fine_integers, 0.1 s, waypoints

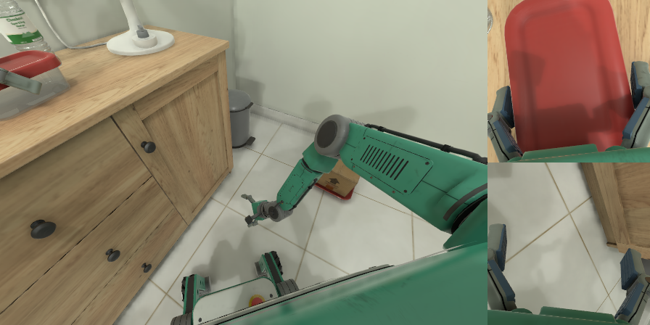R 441 -117 231, 45 47 -76, 86 0 51, 116. L 561 331 836, 50 -36 -79, -58 -82 0, 116. Base. Camera 116 -18 1006, 61 -16 -78, -26 -97 0
44101,-11698,23095,19123,21996,10751,11586,56119,33107,83591,26659,-8421,9168,11574,0,0,0

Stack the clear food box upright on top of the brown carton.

44097,-11704,23090,19078,22044,10693,11584,56062,33073,83617,26640,-8483,9200,8783,-2,53,-9
